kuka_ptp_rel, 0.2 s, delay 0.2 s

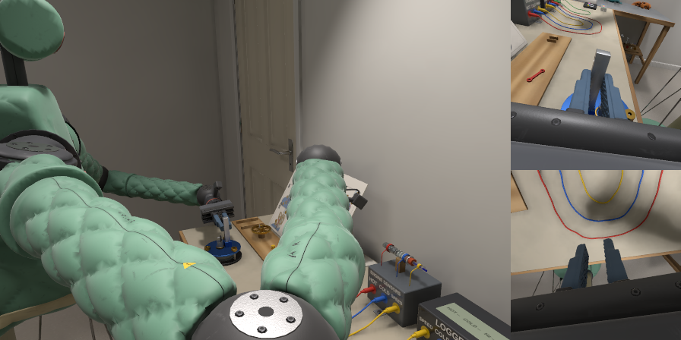R joints 76 73 -77 131 -93 92 58, 568 -347 211, 0 0 -100, 0 -100 0, 22. L joints 17 63 -39 121 135 -47 -87, 544 178 107, -4 -98 -19, -100 5 -5, 15. Torso joints 689. Base. Camera 178 -965 615, 37 89 -26, 92 -40 -5

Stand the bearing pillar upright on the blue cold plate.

L: PTP_REL {A1 -0.37, A2 -0.36, A3 0.27, A4 -0.64, A5 1.00, A6 -0.58, A7 -0.25}
L: GRIP(0.0)
